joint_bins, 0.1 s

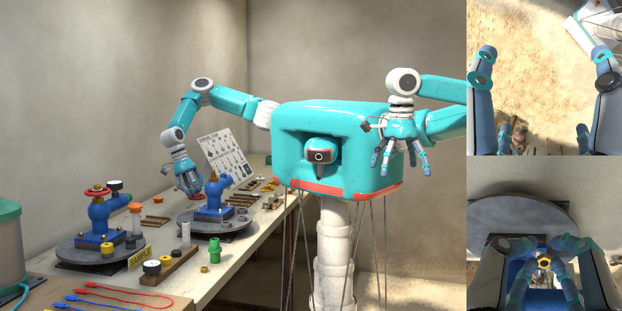R joints 99 100 -122 116 -58 58 33, 316 -405 127, -14 35 -93, -93 29 25, 25, tips 0 -19 123, 19 0 123, 0 19 123, -19 0 123. L joints 53 104 -25 124 -62 102 -47, 303 404 328, 0 0 -100, 0 -100 0, 126, tips 0 73 123, 73 0 123, 0 -73 123, -73 0 123. Torso joints 451. Base. Camera 1462 1020 605, -68 -71 -19, -72 69 -2

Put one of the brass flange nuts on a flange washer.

126 126 127 134 124 121 135 47 128 128 128 128 128 128 128 128 128 128 128 128 128 129 128 128 128 128 128 255 128 128 128 128 128 128 128 128 128 128 128 128 128 128 128 128
